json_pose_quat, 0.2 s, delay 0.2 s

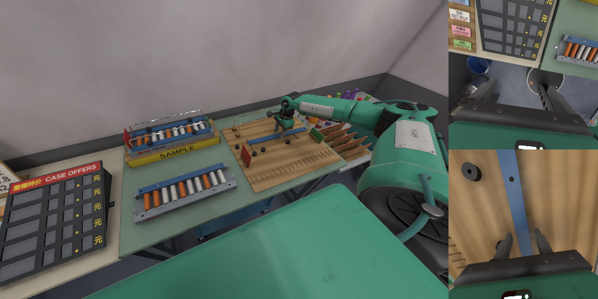R 585 -553 877, -1 0 -100, 100 -6 -1, 48. L 352 412 1173, 0 0 -100, 0 -100 0, 110. Base. Head -22 50. Camera 125 -29 1475, 59 -24 -77, -37 -93 0
{"right": {"position": [0.585, -0.553, 0.877], "rotation": [0.002, -0.728, -0.686, 0.002], "gripper": 0.048}, "left": {"position": [0.352, 0.412, 1.173], "rotation": [0.001, 1.000, 0.000, -0.001], "gripper": 0.110}, "base": [0.000, 0.000, 0.000], "head": [-0.384, 0.871]}

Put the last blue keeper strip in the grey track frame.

{"right": {"position": [0.585, -0.553, 0.870], "rotation": [0.001, -0.728, -0.686, 0.001]}, "head": [-0.383, 0.871]}
